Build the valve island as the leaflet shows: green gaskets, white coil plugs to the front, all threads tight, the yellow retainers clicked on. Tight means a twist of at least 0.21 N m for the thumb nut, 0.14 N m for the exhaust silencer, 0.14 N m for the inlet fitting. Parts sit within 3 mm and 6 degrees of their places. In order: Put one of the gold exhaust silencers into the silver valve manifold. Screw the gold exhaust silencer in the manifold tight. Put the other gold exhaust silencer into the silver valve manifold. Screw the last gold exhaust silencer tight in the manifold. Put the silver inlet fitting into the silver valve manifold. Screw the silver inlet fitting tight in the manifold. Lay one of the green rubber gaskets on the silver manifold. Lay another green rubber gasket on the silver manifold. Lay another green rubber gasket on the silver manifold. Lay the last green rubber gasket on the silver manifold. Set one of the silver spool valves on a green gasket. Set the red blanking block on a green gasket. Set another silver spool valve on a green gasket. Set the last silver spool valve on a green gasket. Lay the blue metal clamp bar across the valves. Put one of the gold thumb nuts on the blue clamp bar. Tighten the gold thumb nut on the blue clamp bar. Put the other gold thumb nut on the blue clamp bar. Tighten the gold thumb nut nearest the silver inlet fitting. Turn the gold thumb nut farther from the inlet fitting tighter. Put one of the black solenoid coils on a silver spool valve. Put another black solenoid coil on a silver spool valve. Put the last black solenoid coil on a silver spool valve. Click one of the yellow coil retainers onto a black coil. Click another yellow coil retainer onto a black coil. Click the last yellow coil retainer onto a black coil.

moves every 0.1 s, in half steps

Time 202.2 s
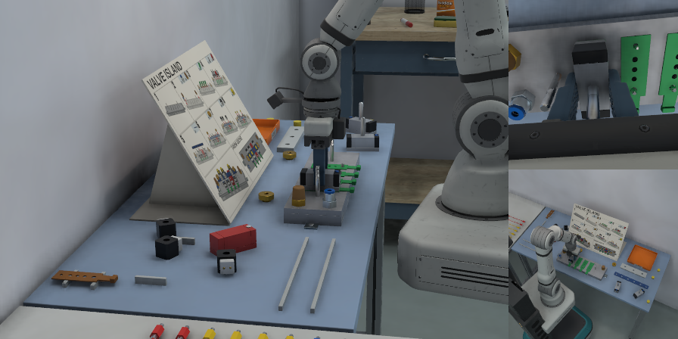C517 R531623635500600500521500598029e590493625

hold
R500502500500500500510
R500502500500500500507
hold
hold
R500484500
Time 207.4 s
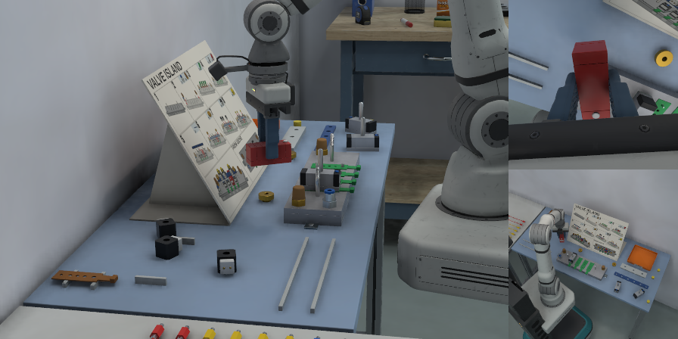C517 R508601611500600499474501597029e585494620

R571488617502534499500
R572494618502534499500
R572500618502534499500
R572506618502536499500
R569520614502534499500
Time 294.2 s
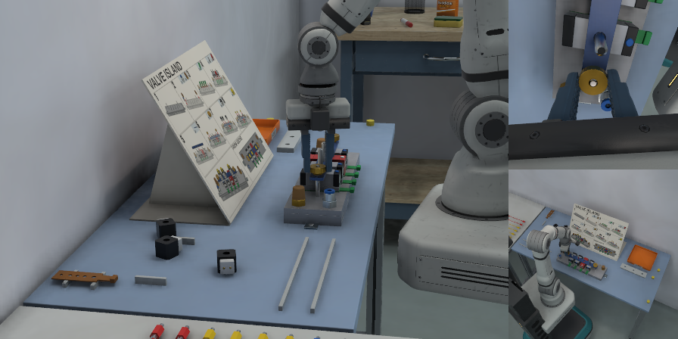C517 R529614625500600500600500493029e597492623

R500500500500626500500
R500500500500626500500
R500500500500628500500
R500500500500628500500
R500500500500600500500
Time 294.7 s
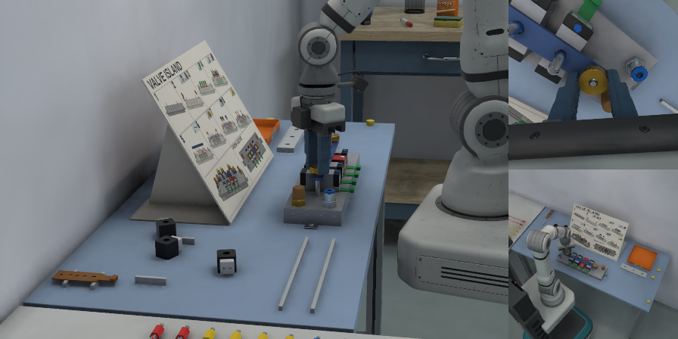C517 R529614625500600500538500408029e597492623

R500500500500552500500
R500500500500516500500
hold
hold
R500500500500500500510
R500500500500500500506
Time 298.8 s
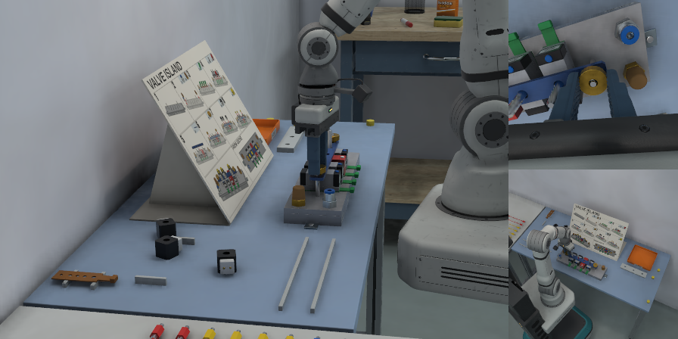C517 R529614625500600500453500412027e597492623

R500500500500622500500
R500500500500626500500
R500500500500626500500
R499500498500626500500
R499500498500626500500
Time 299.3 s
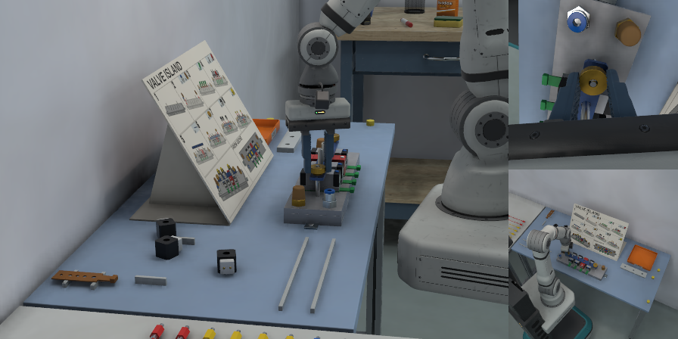C517 R529615625500600500400500500027e597492623

R499500498500626500500
R499500498500626500500
R499500498500626500500
R499500498500628500500
R499500498502628499500
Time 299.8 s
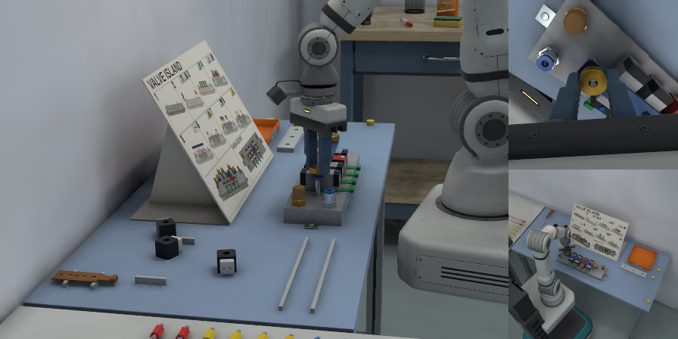C517 R529615625500600500455500589027e597492623

R499500498502626499500
R499500498500626500500
R499500498501626502500
R498500501501626502500
R498500501500628500500
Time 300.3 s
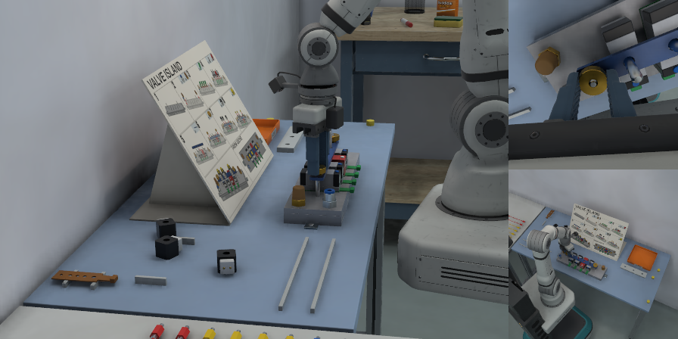C517 R529615625500600500560500580027e597492623

R498500501500628500500
R498500501502626499500
R498500501502626499500
R500500500502626499500
R500500500502626499500
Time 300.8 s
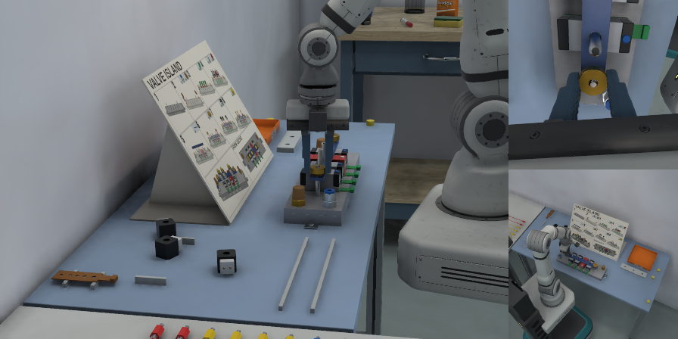C517 R529615625500600500598500482027e597492623

R500500500502626499500
R500500500502628499500
R500500500500628500500
R500500500500618500500
R500500500500576500500
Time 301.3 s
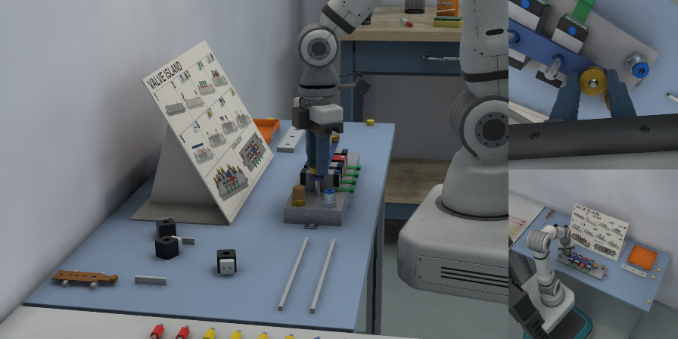C517 R529615625500600500530500404027e597492623

R500500500500532500500
hold
hold
R500500500500500500510
R500500500500500500508
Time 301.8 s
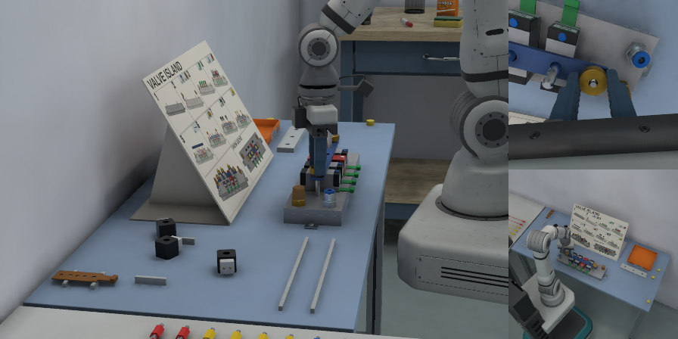C517 R529615625500600500516500401027e597492623

hold
hold
R500500500500492500500
R500500500500450500500
R500500500500406500500
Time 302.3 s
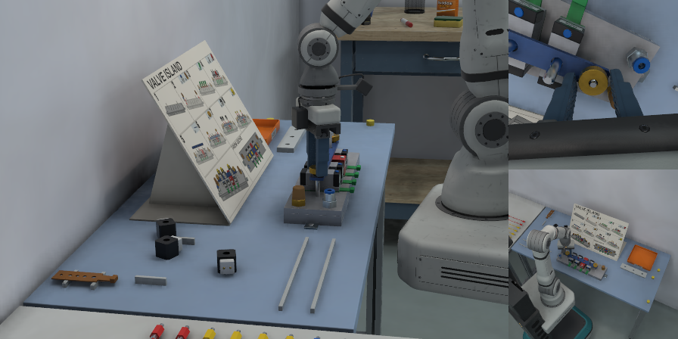C517 R529615625500600500537500407035e596492623

R500500500500380500500
R500500500500374500500
R500500500500374500500
R500498500500374500500
R500498500500374500500
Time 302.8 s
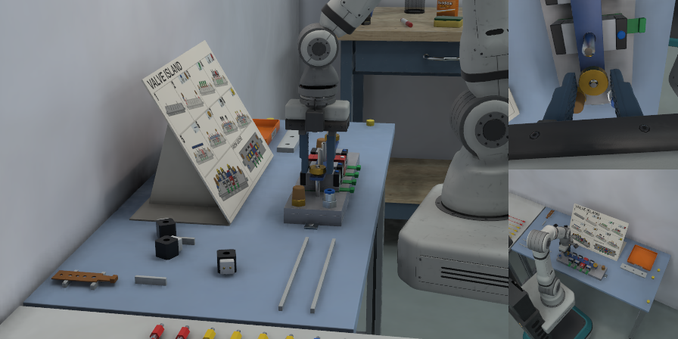C517 R529615625500600500600500490035e596492623

R500500500500372500500
R500500500500372500500
R500500500500374500500
R500500500500374500500
R500500500502374499500
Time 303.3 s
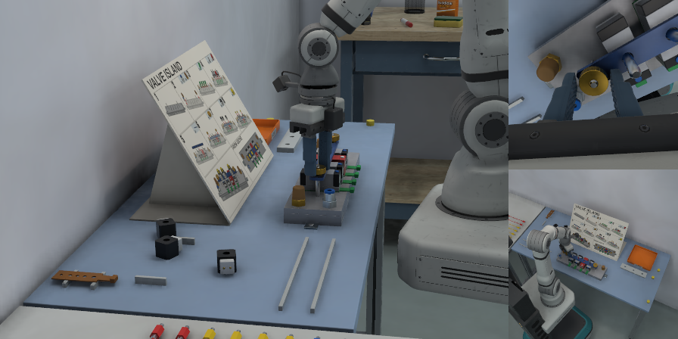C517 R529615625499600500553500585035e597492623

R500500500502374499500
R500500500500374500500
R500500500500374500500
R500500500500374500500
R500498500500372500500
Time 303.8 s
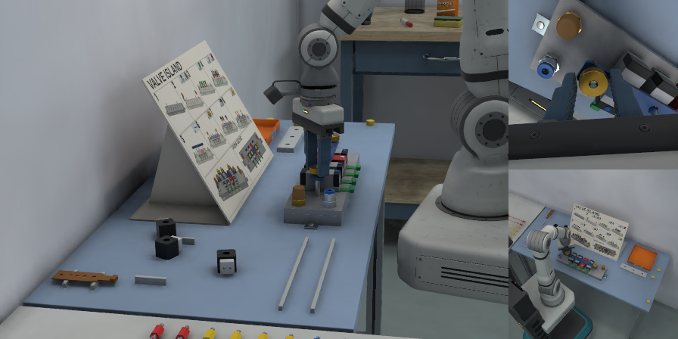C517 R529615625500600500448500585035e596492623

R500498500500372500500
R500500500500374500500
R500500500500374500500
R500500500500374500500
R500500500500374500500
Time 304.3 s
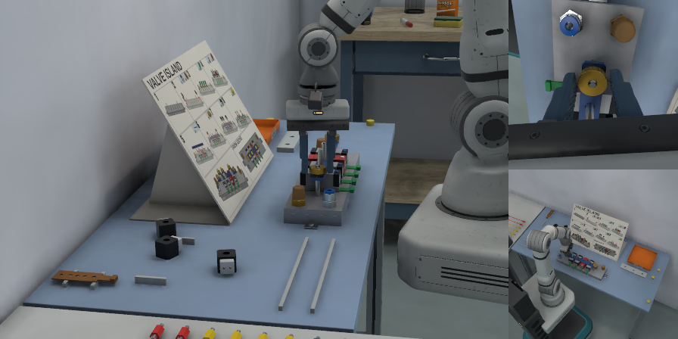C517 R529615625500600500400500492035e596492623

R500500500500374500500
R500500500500374500500
R500498500500374500500
R500500500500382500465
R500500500500422500500
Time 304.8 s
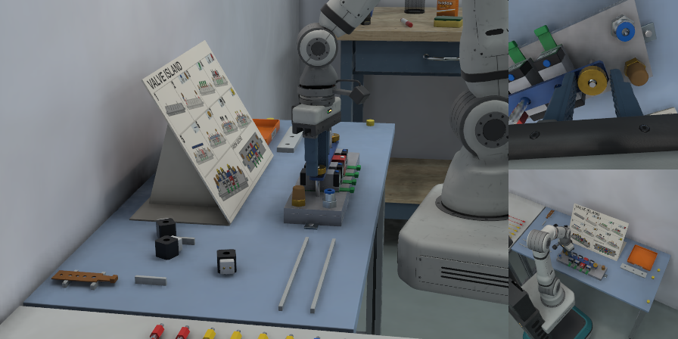C517 R529615625500600500458500409035e596492623

R500500500500468500500
hold
hold
hold
R500498500500508500500
R500500500500546500500
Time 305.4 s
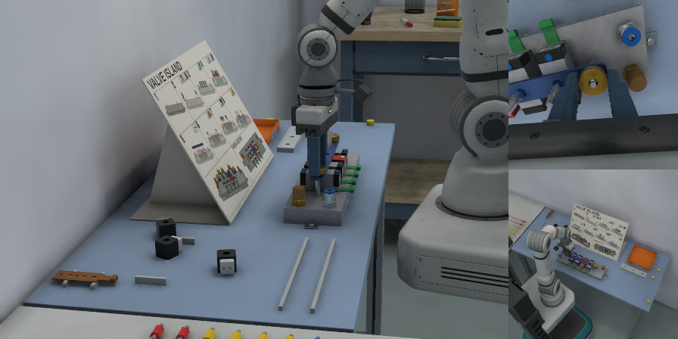C517 R529615625500600500463500407028e596492623

R500500500500588500500
R500500500500614500500
R500500500500618500500
R500500500501618502500
R499500498501618502500
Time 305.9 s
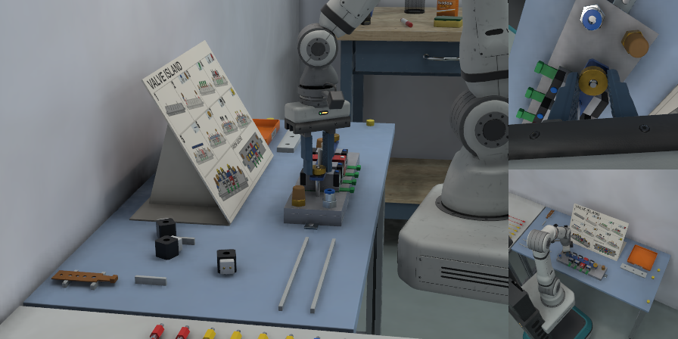C517 R529615625500600500404500472029e596492623

R499500498500620500500
R499500498500620500500
R499500498500618500500
R499500498500618500500
R499500498500618500500
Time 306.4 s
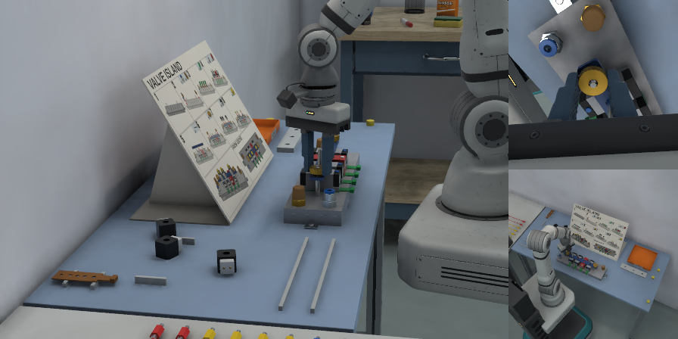C517 R529615625500600500427500569028e596492623

R499500498500618500500
R499500498500620500500
R499500498501620502500
R497500500501620502500
R500500500500620500500
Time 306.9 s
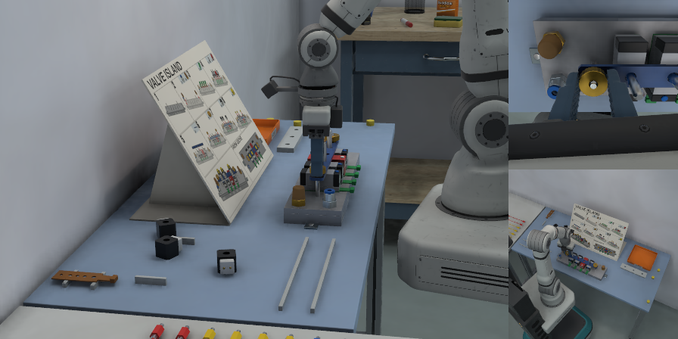C517 R529615625500600500522500597027e596492623

R502498499500618500500
R502498499500620500500
R500498500500622500500
R499498498498620501500
R500500500500608500500
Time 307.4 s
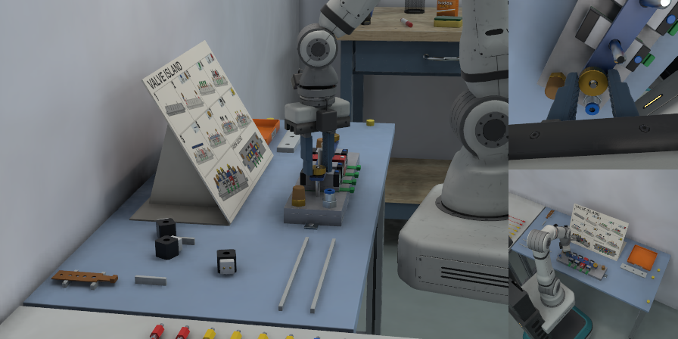C517 R529615625500600500595500532030e596492623

R500500500500592500500
R500500500500572500500
R500500500501552502500
R500500500500532500500
hold
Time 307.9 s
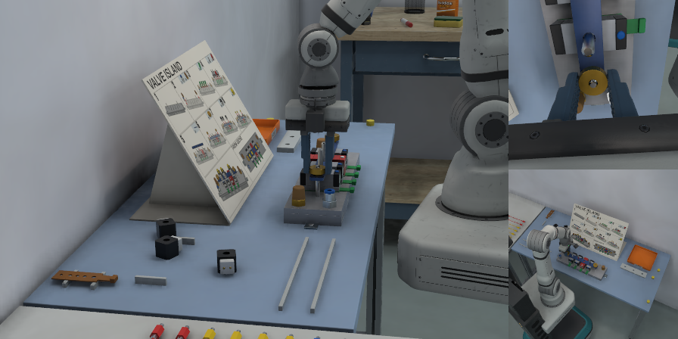C517 R529615625500600500598500478029e596492623

R500500500500506500500
hold
hold
hold
R500500500500526500500
R500500500500550500500
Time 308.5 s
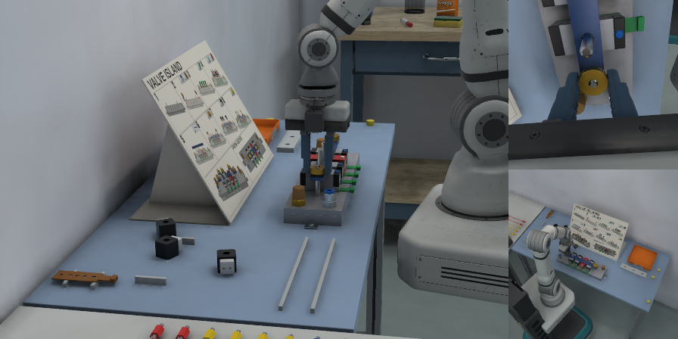C517 R529615625500600500596500472029e596492623

R500500500500564500500
R500500500500562500500
R500500500500542500500
hold
hold
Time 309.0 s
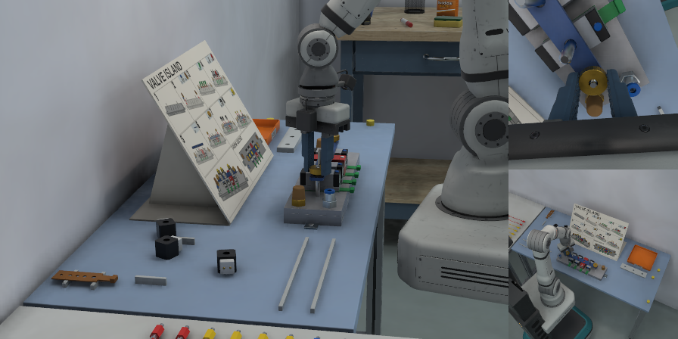C517 R529615625500600500577500437027e596492623

hold
R500500500500522500500
R500500500500548500500
R500500500500560500500
R500500500500562500500
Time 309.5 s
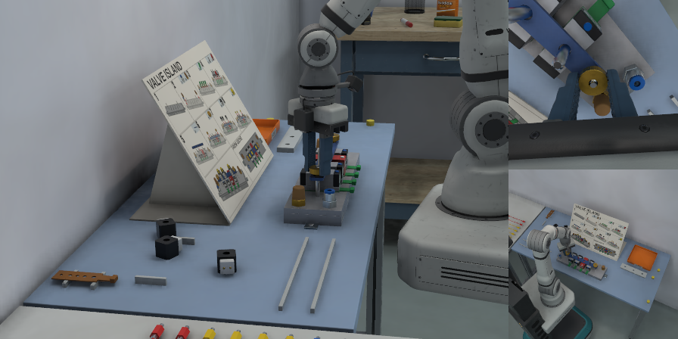C517 R529615625500600500560500420029e596492623

R500500500500544500500
hold
hold
hold
R500500500500502500510
R500500500500502500506
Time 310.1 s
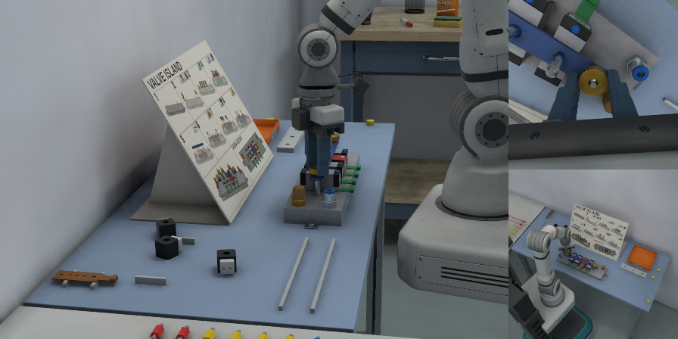C517 R529615625500600500545500411029e596492623

hold
hold
hold
hold
R500482500
R500450500
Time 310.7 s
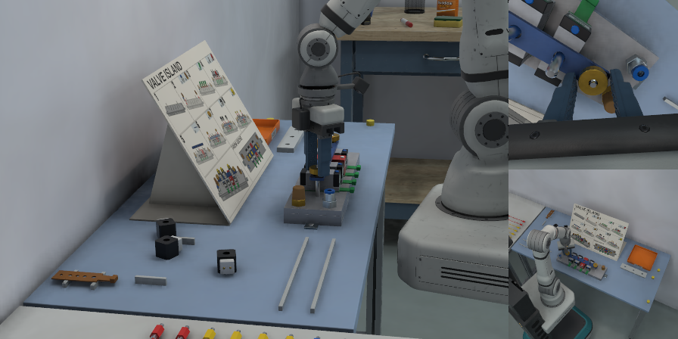C517 R529614625500600500544500410035e597492623

R500428507500484500505
R502424519500454500500
R501440532500424500500
R503462540500400500500
R505482544502388499500
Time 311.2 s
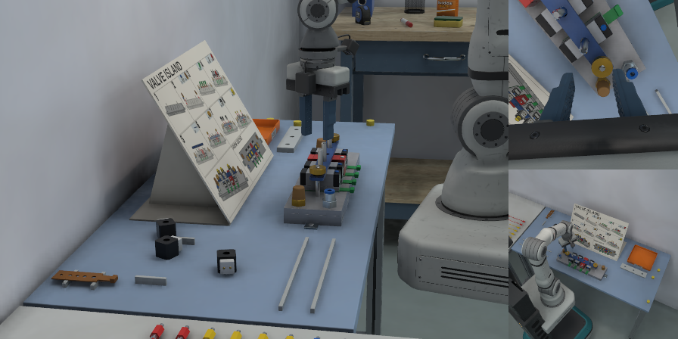C517 R530599630499600500580500440040e609492622

R505492546502382499500
R508496547500382500500
R511498547500382500500
R512498546502382499500
R512500546502382499500
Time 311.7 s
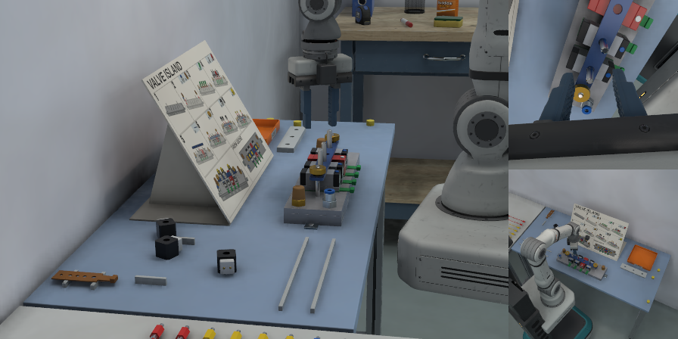C517 R532597642499600500593501537040e609492622

R512500546500382500500
R514500545500382500500
R515500544502382499500
R514500545502382499500
R511500544500382500500
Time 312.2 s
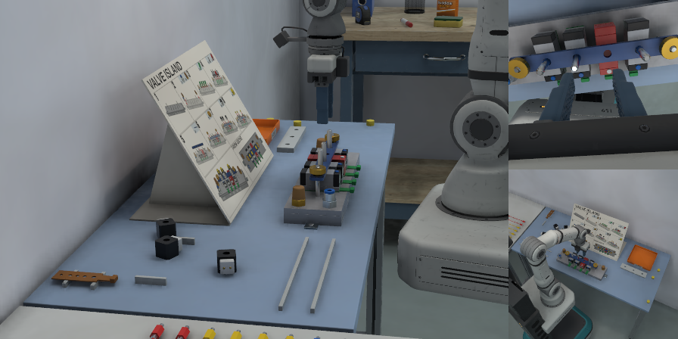C517 R535597653500600500516500599040e608492621

R511500544500382500500
R511500544500382500500
R509502546502382499500
R509504546501382502500
R509506546501382502500
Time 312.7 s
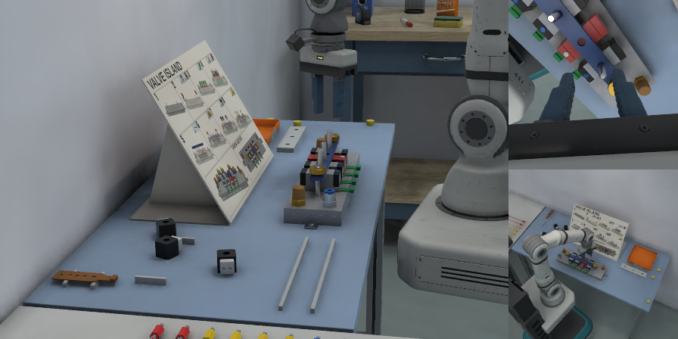C517 R538598665500600500423500564040e605492623

R511508547500382500500
R509512546502382499500
R510518543502388499500
R509522538501398502500
R506534531500420500500
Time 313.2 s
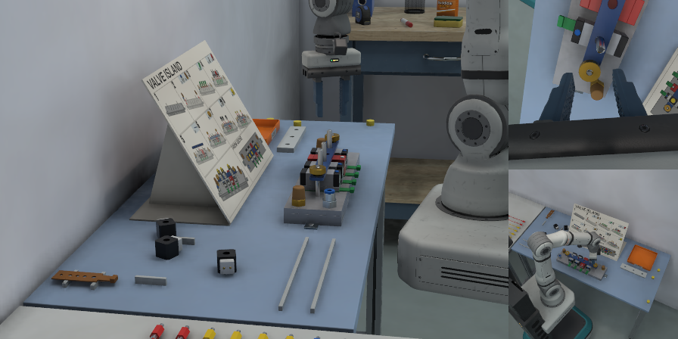C517 R540601676500600500404500472040e600492627

R503548520500448500500
R503552510500472500500
R502544503
R500530500
R500522500
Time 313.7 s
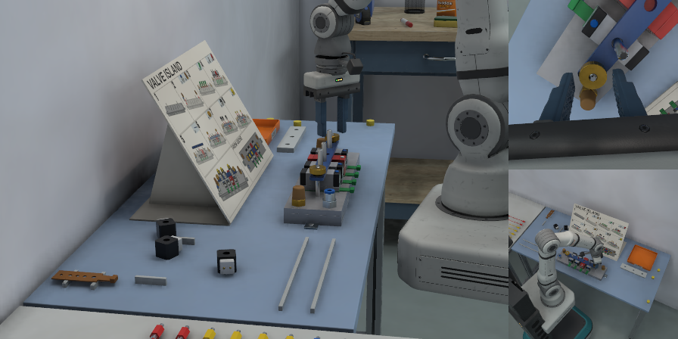C517 R541612679500600500414500449040e593493633

R500516500
R502510499
R500504500500500500460
hold
R500500500
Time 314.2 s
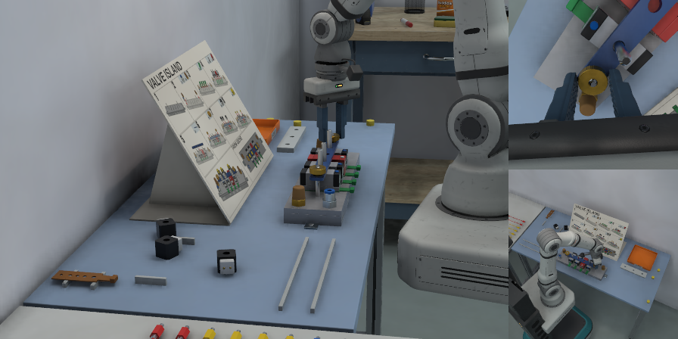C517 R541615679500600500414500449029e592493634

hold
hold
hold
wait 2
R500500500500546500500
R500500500500592500500
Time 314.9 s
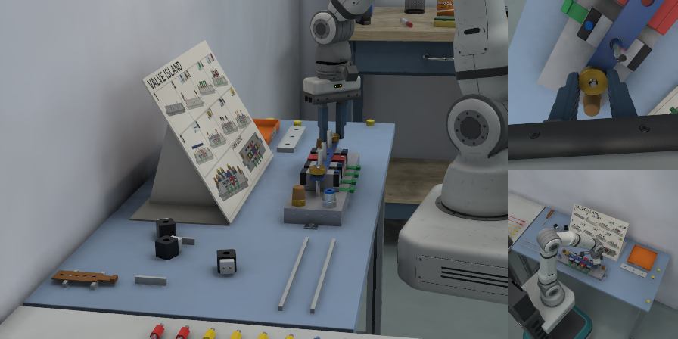C517 R541615679500600500406500467027e592493634

R500500500500616500500
R499500498502618499500
R499500498502618499500
R499500498500620500500
R499500498500620500500
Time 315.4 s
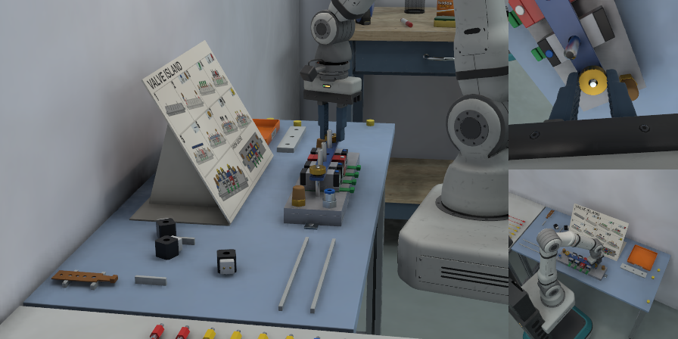C517 R541615679500600500423500563027e592493634

R497500500500620500500
R497500500500620500500
R497500500500620500500
R497500500500620500500
R497500500500620500500
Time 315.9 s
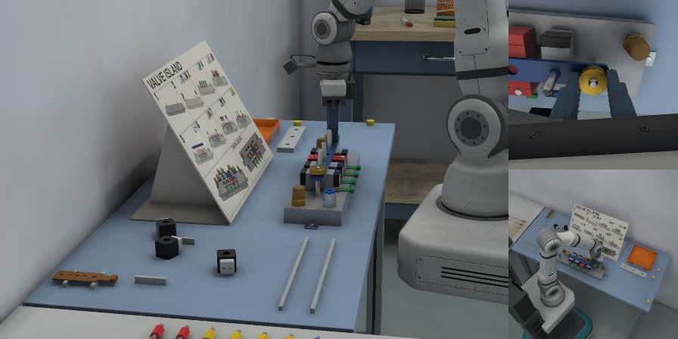C517 R541615679500600500514500599027e592493634

R497500500500620500500
R498500501500620500500
R498500501500622500500
R498500501500620500500
R498500501500608500500
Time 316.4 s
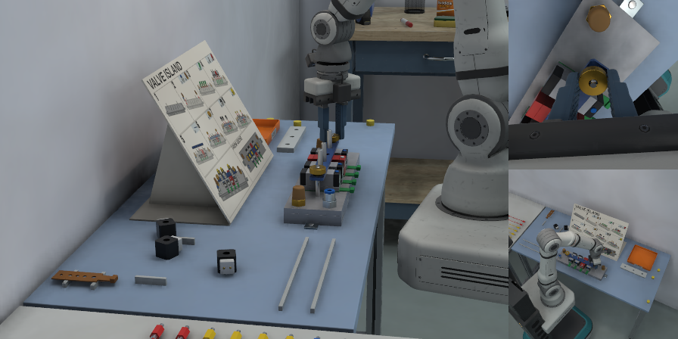C517 R541615679500600500591500541029e592493634

R498500501500592500500
R500500500500574500500
R500500500500556500500
R499500498500532500500
hold
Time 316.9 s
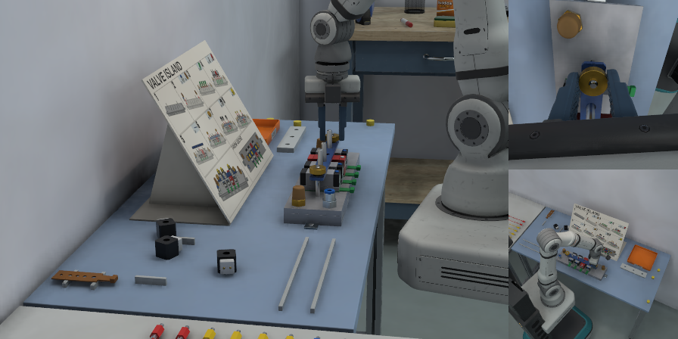C517 R541615679500600500600500493028e592493634

hold
R498500501500524500500
R498500501500548500500
R500500500500560500500
R499500498500562500500
